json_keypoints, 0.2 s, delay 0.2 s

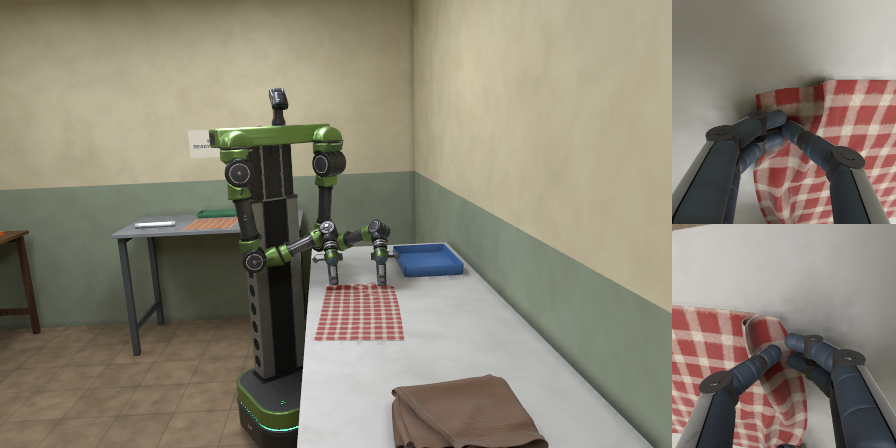R 315 69 18, 17 -5 -98, -85 50 -17, 4, tips 0 -11 145, 12 10 146, -12 9 146. L 432 235 18, 15 -9 -98, 79 -59 17, 0, tips 0 7 144, 12 -7 146, -12 -7 145. Base. Camera 1992 -1002 709, -82 53 -21, 55 83 -4
{"right": {"points": [295.1, 75.9, 136.1, 325.3, 63.6, 20.0, 305.1, 75.4, 15.9], "thumb": [0.0, -11.3, 145.3], "index": [11.5, 9.5, 146.1], "middle": [-11.5, 9.5, 146.1]}, "left": {"points": [414.4, 245.9, 136.1, 440.0, 229.0, 19.7, 424.3, 240.9, 16.2], "thumb": [0.0, 6.7, 143.9], "index": [11.5, -6.5, 145.5], "middle": [-11.5, -6.6, 145.4]}, "base": [0.0, 0.0, 0.000]}

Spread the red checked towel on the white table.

{"right": {"points": [287.5, 81.4, 137.4, 327.8, 63.0, 23.8, 291.6, 84.1, 15.6], "thumb": [0.0, -20.3, 145.6], "index": [11.5, 19.6, 146.5], "middle": [-11.5, 19.1, 146.5]}, "left": {"points": [412.0, 247.8, 137.0, 448.2, 222.4, 23.3, 413.9, 248.4, 15.0], "thumb": [0.0, 20.5, 145.3], "index": [11.5, -20.0, 146.7], "middle": [-11.5, -21.6, 146.4]}, "base": [0.0, -0.3, 0.000]}
